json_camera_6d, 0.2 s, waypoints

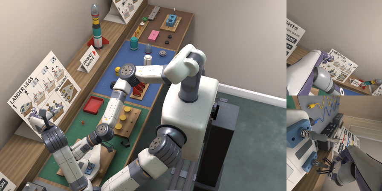R -368 285 1638, -81 15 57, -34 67 -66, 9, tips 15 29 124, 15 63 125, 7 45 63, -10 43 56, -22 41 51. L -383 55 1333, 13 -51 85, 97 -12 -22, 96, tips 15 12 123, 21 -106 124, 4 -106 125, -13 -107 122, -28 -104 102. Camera 2364, 1 -69 -72
{"right": {"position": [-0.368, 0.285, 1.638], "rotation": [0.480, 0.728, 0.490, -0.343, 0.669, -0.659], "gripper": 0.009, "thumb": [0.015, 0.029, 0.124], "index": [0.015, 0.063, 0.125], "middle": [0.007, 0.045, 0.063], "ring": [-0.010, 0.043, 0.056], "little": [-0.022, 0.041, 0.051]}, "left": {"position": [-0.383, 0.055, 1.333], "rotation": [-0.216, -0.850, -0.480, 0.968, -0.122, -0.219], "gripper": 0.096, "thumb": [0.015, 0.012, 0.123], "index": [0.021, -0.106, 0.124], "middle": [0.004, -0.106, 0.125], "ring": [-0.013, -0.107, 0.122], "little": [-0.028, -0.104, 0.102]}}

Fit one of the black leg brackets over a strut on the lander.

{"right": {"position": [-0.368, 0.293, 1.646], "rotation": [0.480, 0.728, 0.490, -0.342, 0.669, -0.660], "gripper": 0.000, "thumb": [0.017, 0.052, 0.116], "index": [0.019, 0.041, 0.117], "middle": [0.007, 0.045, 0.063], "ring": [-0.010, 0.044, 0.055], "little": [-0.021, 0.041, 0.051]}, "left": {"position": [-0.383, 0.055, 1.333], "rotation": [-0.216, -0.851, -0.480, 0.968, -0.122, -0.219], "gripper": 0.096, "thumb": [0.015, 0.012, 0.123], "index": [0.021, -0.106, 0.124], "middle": [0.004, -0.106, 0.125], "ring": [-0.013, -0.107, 0.122], "little": [-0.028, -0.104, 0.102]}}
